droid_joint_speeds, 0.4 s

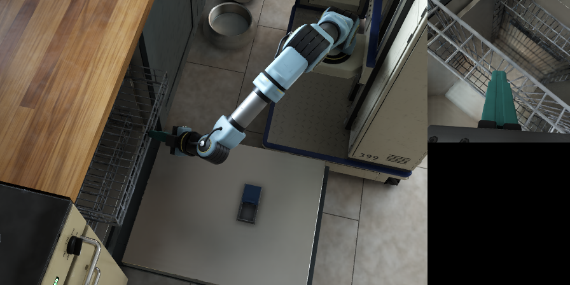R joints 15 48 -19 76 -55 60 71, 668 -612 621, -27 -82 -50, 83 7 -56, 0. Torso joints 234. Camera 1310 -269 1934, -44 -11 -89, -24 97 0

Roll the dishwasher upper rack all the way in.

[0.43, 0.31, 0.10, -0.65, 0.06, -0.05, -0.41, 1.00, 0.001]
